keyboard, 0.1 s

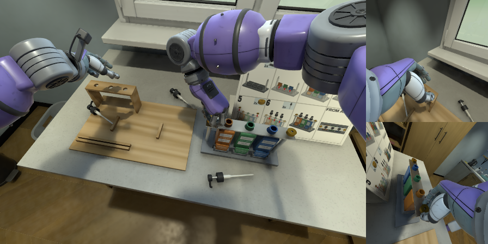R 88 418 313, 0 100 -1, 69 0 -72, 19, tips 15 28 125, 24 64 126, 7 61 126, -10 40 66. L -220 330 427, 46 78 42, 67 0 -74, 34, tips 15 -22 125, 24 -71 125, 7 -71 125, -10 -40 66. Base. Head 3 54. Camera 573, 0 81 58, 100 0 0

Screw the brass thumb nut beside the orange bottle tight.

R> e5 x16 thumb 0 5 -2 index 0 -2 -1 middle 0 1 -2
